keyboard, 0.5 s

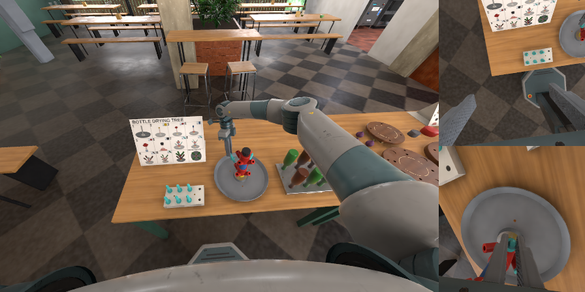R 58 672 504, 12 94 -32, 40 25 88, 14. L -384 96 288, 0 100 0, 100 0 7, 128. Base. Camera 818, 0 77 64, 100 0 0

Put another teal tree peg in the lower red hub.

R> d14 f21 s12 x14
